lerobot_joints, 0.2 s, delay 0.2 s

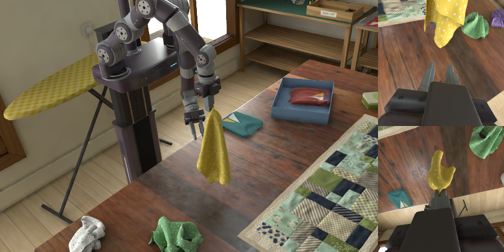R joints -14 47 -11 100 0 43 19, 500 -78 428, 1 0 -100, -8 -100 0, 3. L joints -34 47 81 68 1 -66 0, 356 -5 182, 65 -42 -64, -54 -84 0, 29. Torso joints 987. Base. Camera 1366 -1011 1214, -60 57 -56, 72 69 -9
{"right_j1.pos": -14.3, "right_j2.pos": 47.4, "right_j3.pos": -11.0, "right_j4.pos": 100.3, "right_j5.pos": -0.2, "right_j6.pos": 42.8, "right_j7.pos": 19.0, "right_grip.pos": 3, "left_j1.pos": -33.6, "left_j2.pos": 46.8, "left_j3.pos": 81.0, "left_j4.pos": 67.9, "left_j5.pos": 0.6, "left_j6.pos": -66.3, "left_j7.pos": 0.1, "left_grip.pos": 31, "t1.pos": 987.4, "forward.pos": 0.0, "left.pos": 0.0, "turn_left.pos": 0.0}

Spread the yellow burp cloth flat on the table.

{"right_j1.pos": -14.5, "right_j2.pos": 47.4, "right_j3.pos": -11.0, "right_j4.pos": 100.3, "right_j5.pos": -0.2, "right_j6.pos": 42.8, "right_j7.pos": 19.3, "right_grip.pos": 0, "left_j1.pos": -33.6, "left_j2.pos": 46.8, "left_j3.pos": 81.0, "left_j4.pos": 67.9, "left_j5.pos": 0.6, "left_j6.pos": -66.3, "left_j7.pos": 0.1, "left_grip.pos": 31, "t1.pos": 987.4, "forward.pos": 0.0, "left.pos": 0.1, "turn_left.pos": 0.0}
